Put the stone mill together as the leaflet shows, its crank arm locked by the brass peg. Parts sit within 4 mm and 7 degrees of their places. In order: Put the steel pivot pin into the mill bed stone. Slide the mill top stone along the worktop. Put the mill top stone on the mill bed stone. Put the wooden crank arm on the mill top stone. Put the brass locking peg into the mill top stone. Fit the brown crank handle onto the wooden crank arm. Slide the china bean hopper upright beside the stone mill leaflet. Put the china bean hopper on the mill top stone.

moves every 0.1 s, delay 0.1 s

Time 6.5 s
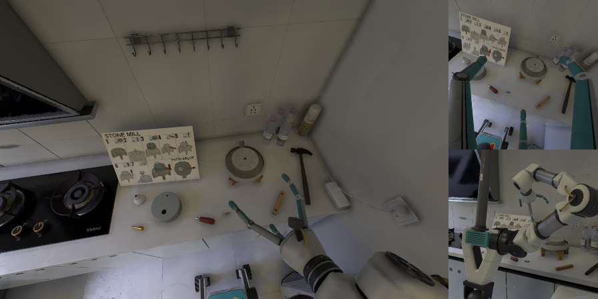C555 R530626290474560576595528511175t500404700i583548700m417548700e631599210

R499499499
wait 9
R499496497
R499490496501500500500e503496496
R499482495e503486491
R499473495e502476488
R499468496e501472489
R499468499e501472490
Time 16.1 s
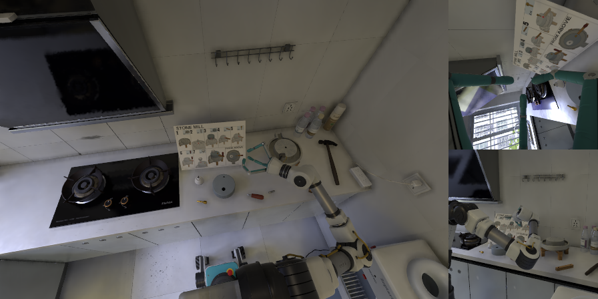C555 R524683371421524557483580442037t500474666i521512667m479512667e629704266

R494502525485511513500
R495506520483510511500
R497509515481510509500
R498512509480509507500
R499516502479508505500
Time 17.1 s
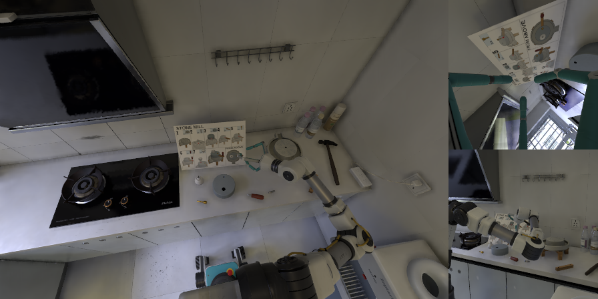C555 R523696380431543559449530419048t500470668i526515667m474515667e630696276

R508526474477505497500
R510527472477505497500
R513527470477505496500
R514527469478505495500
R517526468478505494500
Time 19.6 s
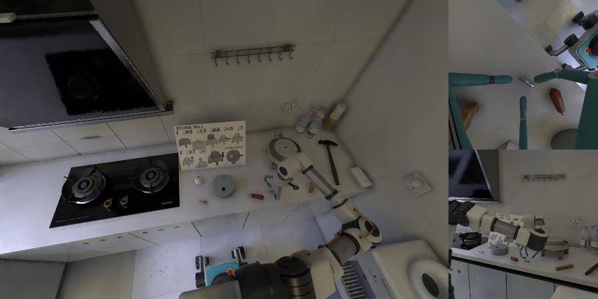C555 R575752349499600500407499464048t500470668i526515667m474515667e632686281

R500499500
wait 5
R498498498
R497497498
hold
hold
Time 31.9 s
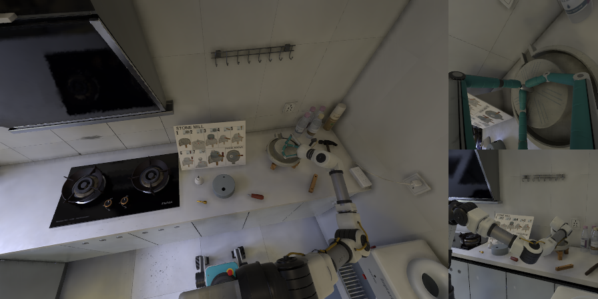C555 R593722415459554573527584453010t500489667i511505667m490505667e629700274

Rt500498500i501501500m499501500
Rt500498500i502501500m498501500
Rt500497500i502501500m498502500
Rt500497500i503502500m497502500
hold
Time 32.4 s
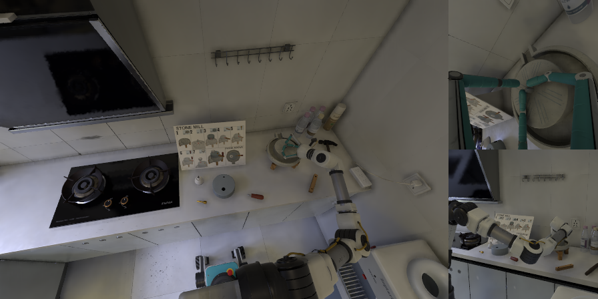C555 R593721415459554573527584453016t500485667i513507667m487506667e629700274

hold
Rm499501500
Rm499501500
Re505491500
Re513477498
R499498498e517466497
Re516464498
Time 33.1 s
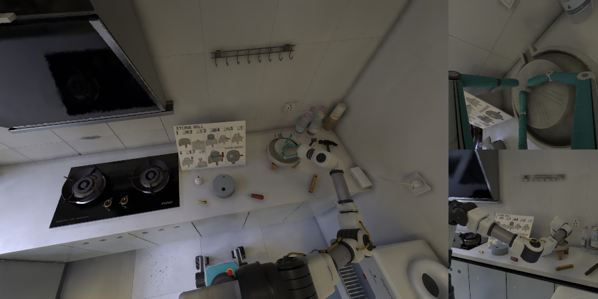C555 R593721415459554573527584453020t500484667i515508667m485507667e631697273

Re513465499
Re511467500
Re508471502
Re506475502
Re504479503
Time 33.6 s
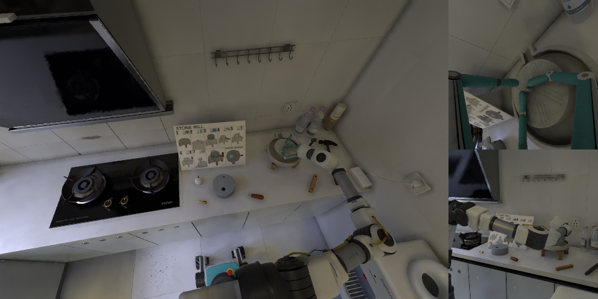C555 R593721414459554573527584453021t500484667i515508667m485507667e637680273

Re503482503
Re502485503
Re501487504
R499498499m501500501e501489502
Re500491504
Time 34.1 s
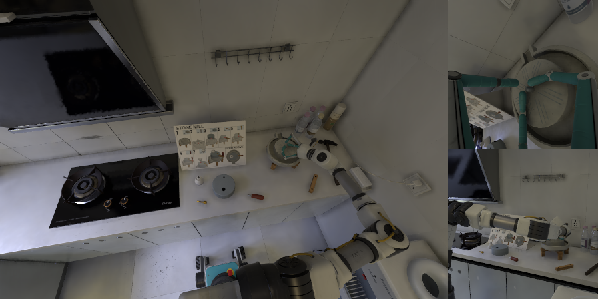C555 R593721414459554573527584453021t500484667i515508667m485507667e639670273

Rm501500500
Re500492502
Rm500501499
Rm499501500e500493503
hold
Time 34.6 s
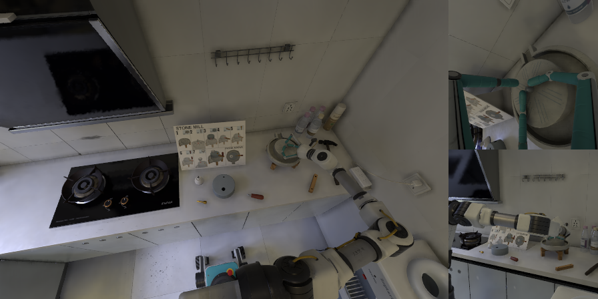C555 R593721414459554573527584453020t500484667i515508667m486507667e639665274

hold
hold
Rm500501500
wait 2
R499492498
R499485497
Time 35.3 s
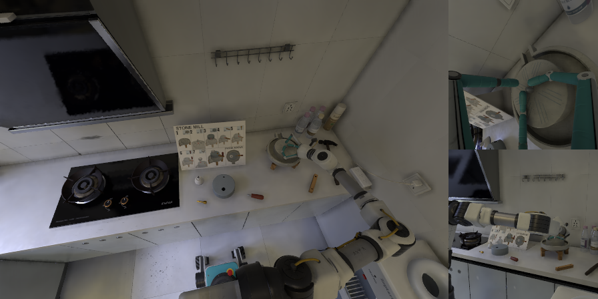C555 R593721414459554573527584453020t500484667i515508667m485508667e639664274

R498479500502501501500
R495477504505502503500t500497500i502502500m497502500
R491473510508503507500t500491500i507505500m493504500
R486469515511504510500t500486502i511507502m489507502
R481464518512506513500t500484517i514508517m486508517
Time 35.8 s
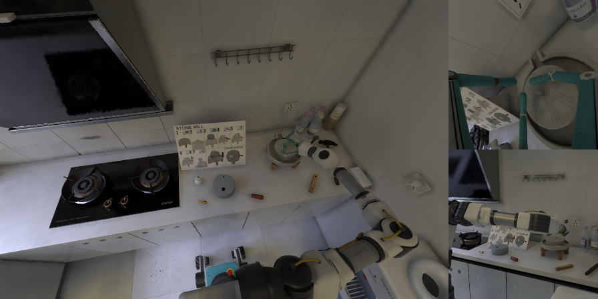C555 R591712417458547577522588458033t500477667i520511667m480511667e640663273

R476461519512508516500t500481531i515508531m485509531
R473463516510509518500t500487525i512507525m488507525
R471468513506510520500t500491510i513507512m487507512
R470473508502511521500t500485503i513508503m487507503
R469476505499511521500t500481501i515509501m485508501
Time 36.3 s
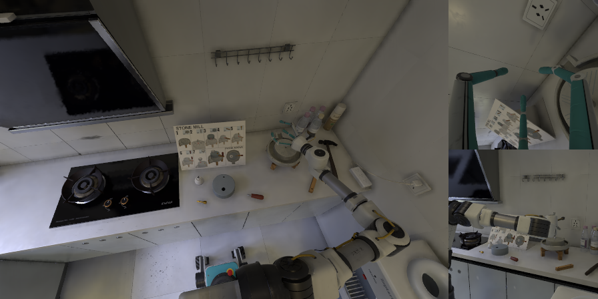C555 R581696424459525588493595470086t500453698i544525699m457525699e639668274

R467480500496510521500t500481501i515509500m485509500e494517508
R465483496494510520500t500483500i515508500m485509500e494513509
R465487492491510519500t500484500i514508500m485509500e495509508
R466491488489510518500t500484500i514508500m486508500
R467495486488509517500t500488500i511507500m489506500
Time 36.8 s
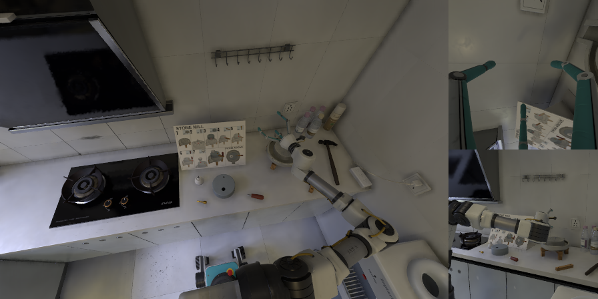C555 R567689424466521592460585466145t500421700i568539700m431540700e636675278

R468497484487510516500t500493500
R469499482485510515500
R470501480484510514500
R471503479484510513500
R472504479484511512500
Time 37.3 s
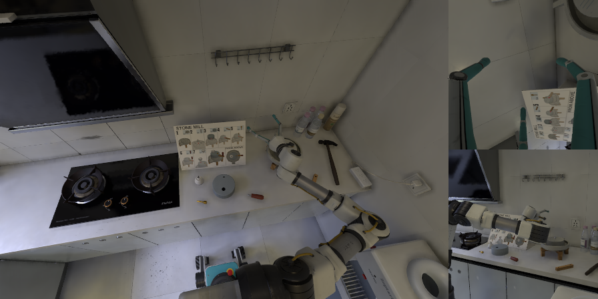C555 R555690417473534590436563457165t500411700i577545700m423544700e634677283

R472505478483512511500
R473506478483512511500
R473507477483513510500
R474508477483513509500
R474508477483513509500
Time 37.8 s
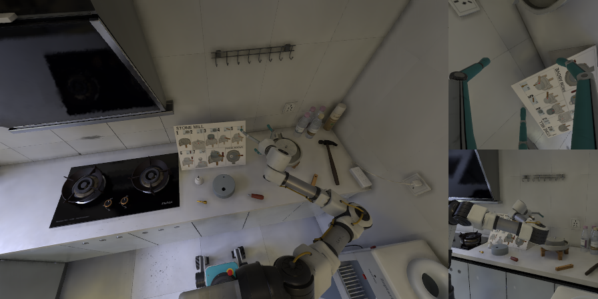C555 R544694407482552583419540458165t500411700i577545700m423544700e627682293

R475509477483514509500
R475509476483514508500
R475509476483515507500
R476510476483515507500
R476511476484516507500
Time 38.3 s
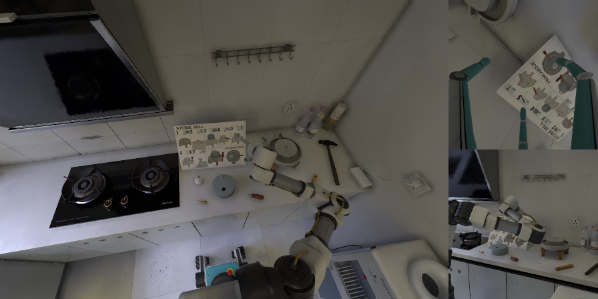C555 R534700396490570570407518469165t500411700i577545700m423544700e615687306

R476512476484516507500
R476512475485517507500e474500521
R476513475485517506500e480490520
R476512475486518506500e486483518
R476513475487518506500e486479517
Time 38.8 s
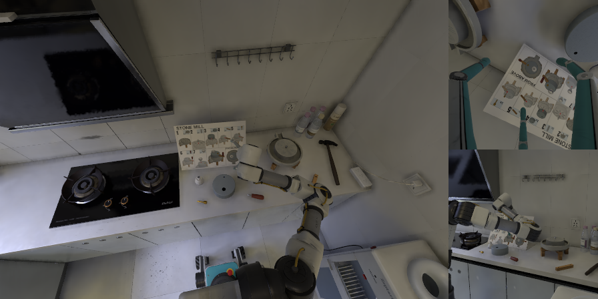C555 R524707384498584554400503491165t500411700i577545700m423544700e602689317

R477514475487519506500e488479515
R477515475488519505500e488479514
R478515476488520505500e488479513
R478515476489520505500e488479512
R478515477490521505500e490479511
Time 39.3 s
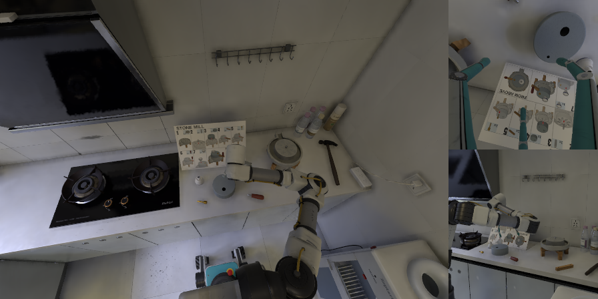C555 R515715373504593537402496521165t500411700i577545700m423544700e595680324

R479516477490521504500e489478511
R480516479491521504500e489477510
R481515480492521504500e491477508
R483515482493522504500e492477507
R485515484493522503500e493479506
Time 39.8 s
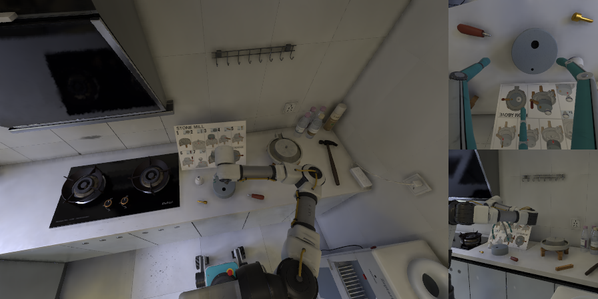C555 R506722363508597522415495552165t500411700i577545700m423544700e589670329

R486516486493523503500e490485506
R488515488494523503500
R490515490495522502500
R493513493497520502500
R495511495497517501500
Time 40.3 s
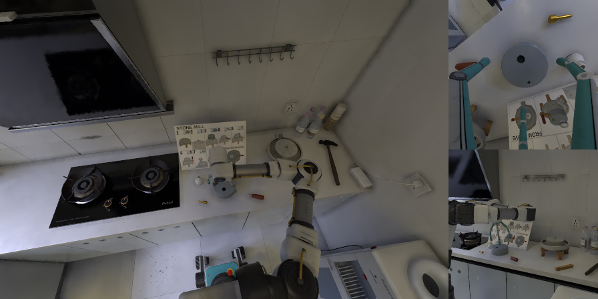C555 R501730357509599509438498578165t500411700i577545700m423544700e585664332

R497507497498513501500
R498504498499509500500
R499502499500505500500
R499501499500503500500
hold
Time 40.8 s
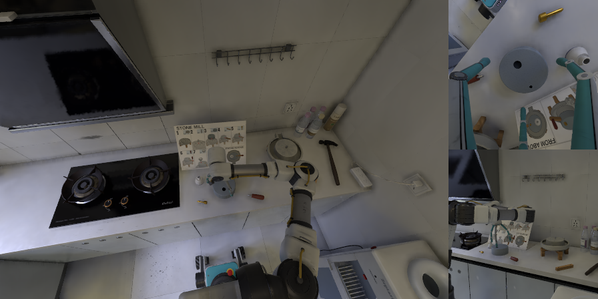C555 R501733356510599506451500587165t500411700i577545700m423544700e583667332

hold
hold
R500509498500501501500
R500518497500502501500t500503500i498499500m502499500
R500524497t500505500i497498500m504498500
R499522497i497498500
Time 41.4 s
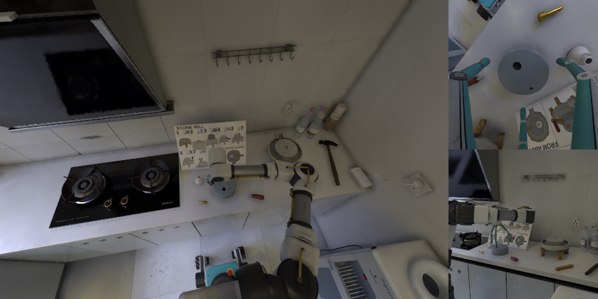C555 R501736355509599505453500588164t500412700i576544700m423544700e584669332

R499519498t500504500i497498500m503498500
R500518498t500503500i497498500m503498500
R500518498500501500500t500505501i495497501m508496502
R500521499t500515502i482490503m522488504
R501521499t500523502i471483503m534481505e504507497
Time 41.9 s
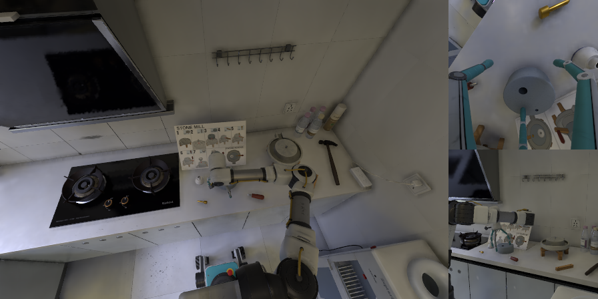C555 R500743356510599508454497589153t500419700i570541700m424543698e583673333

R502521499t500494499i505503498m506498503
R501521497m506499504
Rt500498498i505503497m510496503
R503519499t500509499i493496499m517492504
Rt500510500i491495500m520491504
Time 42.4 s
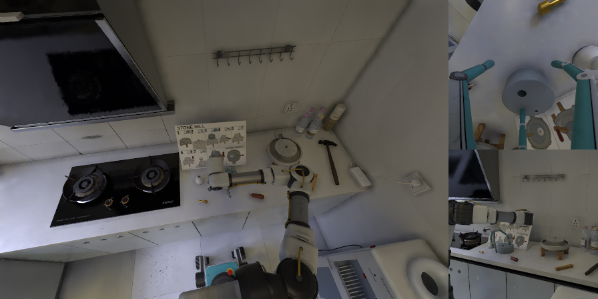C555 R501745358512598514454493589149t500423700i565538700m421543696e582674335

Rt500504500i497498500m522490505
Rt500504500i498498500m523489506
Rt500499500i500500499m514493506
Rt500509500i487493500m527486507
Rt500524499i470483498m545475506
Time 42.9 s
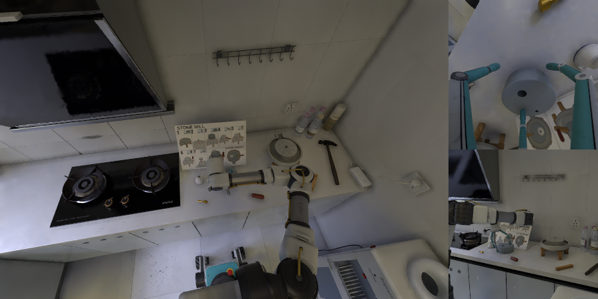C555 R501746359513598514455493589134t500434700i556532700m423543694e582674334

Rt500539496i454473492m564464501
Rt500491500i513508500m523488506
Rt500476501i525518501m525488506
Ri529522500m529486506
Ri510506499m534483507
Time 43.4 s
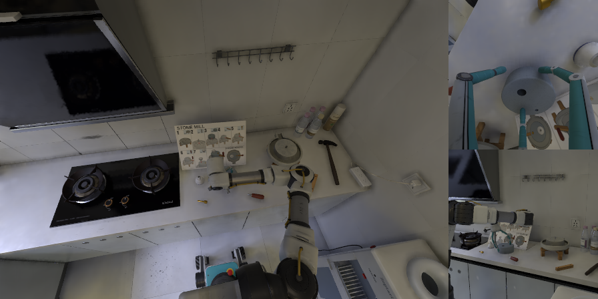C555 R501745359513598515455493589121t500442700i548528700m425542694e582674334

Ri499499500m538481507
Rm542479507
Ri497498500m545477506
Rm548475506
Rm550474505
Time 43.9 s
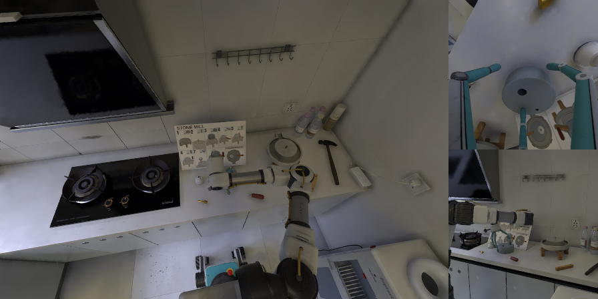C555 R501745359513598515455492589129t500436699i556533699m427542695e582674334

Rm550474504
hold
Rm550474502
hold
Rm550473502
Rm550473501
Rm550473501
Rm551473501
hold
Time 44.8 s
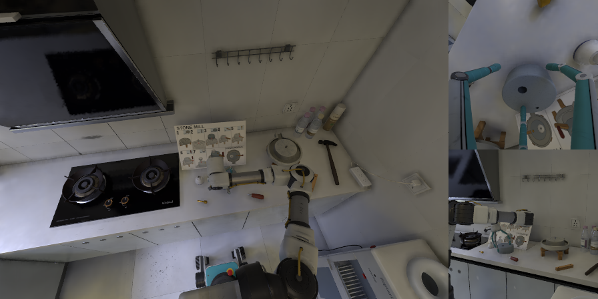C555 R501745360513598515455492589125t500436699i555532699m432539696e581674334

hold
R499508492
R499497492t500496500i503502500m546475502
R498485493t500490500i508505500m541478503
R498478494t500486500i512507500m528484504
R501477504t500484500i514508500m506496506
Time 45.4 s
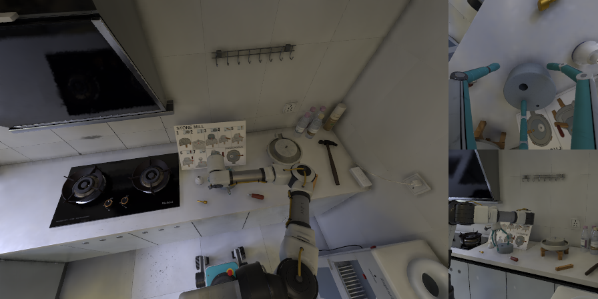C555 R501741357512599511455495589115t500431700i559534699m454529699e582672333

R505477517496499502500t500485500i513507500m473514504
R507484525m462520499
R507492527i504502500m468517495
R505497522
R503498515m493504497
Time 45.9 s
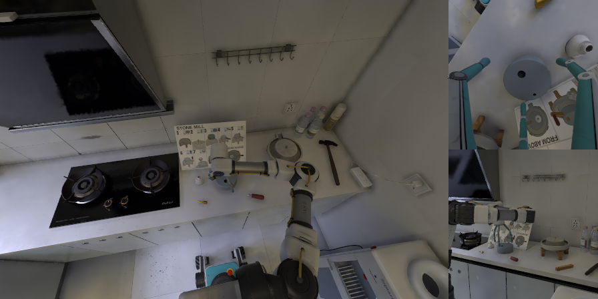C555 R503734363509599505454499589159t500411700i577544699m430540702e584668332

R501498508
R501499505
R500499503
hold
R500499500
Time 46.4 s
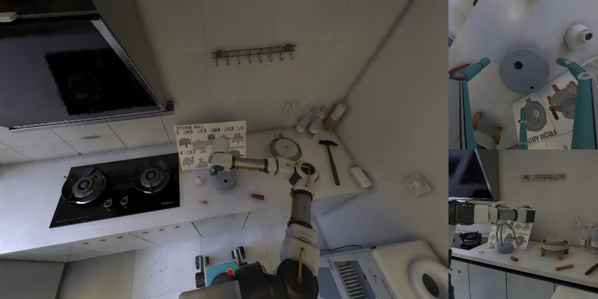C555 R504734368509599505454499589165t500411700i577544699m423544699e584668332

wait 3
R499500499
hold
hold
R498509498
R497517497t500503500i497498500m503498500e500506499
R497522497t500505500i495497500m505497500
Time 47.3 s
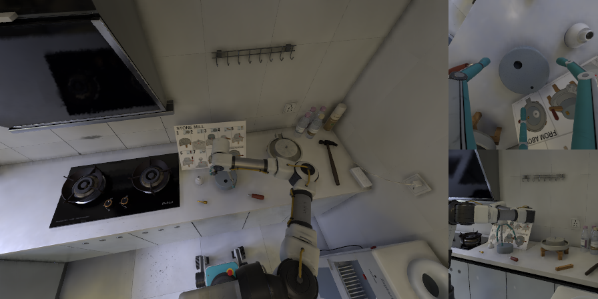C555 R504736368509599505454499589165t500411700i577544699m423544699e583668332

R498520498t500505500m505497500
R499519498t500504500i497498500
R499518499t500508501i489494502m511494502
R499517499t500501500i499499500m501500500
R499515499m498501500
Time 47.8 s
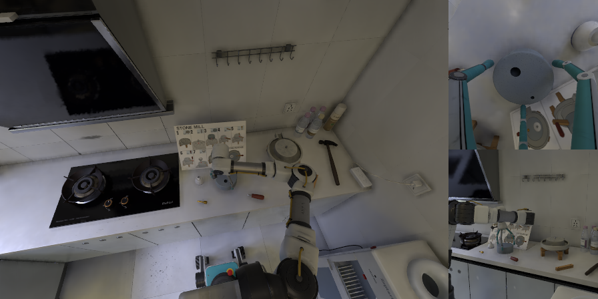C555 R503745368509599505454500589141t500421700i566538701m434538700e583672332

R500510499
R500507498
R499504499
R499503499
hold
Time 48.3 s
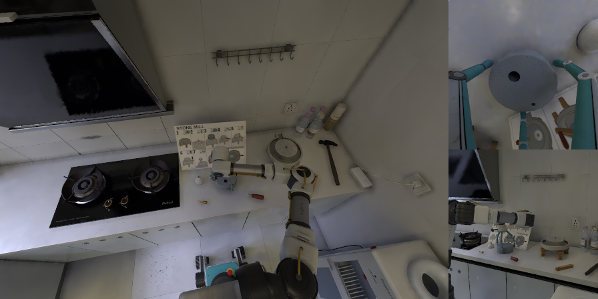C555 R503749368509599505454499589149t500418700i570540700m430540700e583675331

hold
hold
Rt500505500i495498500m504498500
Rt500511500i490495500m509495500
Rt500511500i490494500m509495500
Rt500511500i490494500m509495500
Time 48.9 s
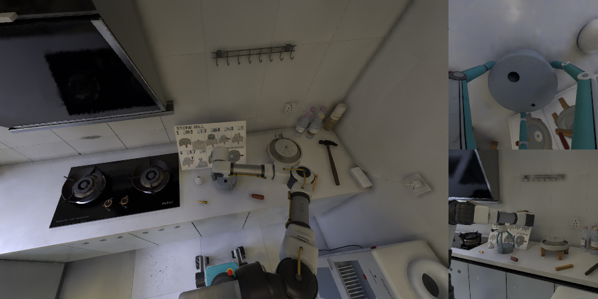C555 R503750368509599505454499589134t500427700i563537699m436537700e583675331

Rt500506501i491495501m509495501
Rt500522501i471483501m528483501
Rt500537499i453472496m547472496
Rt500542498i448470494m552470494
Rm552470494
Rt500540498
Rm552469494
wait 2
R499492500
R500485500500499500500
R501478501500496500500
R505472502500492500500
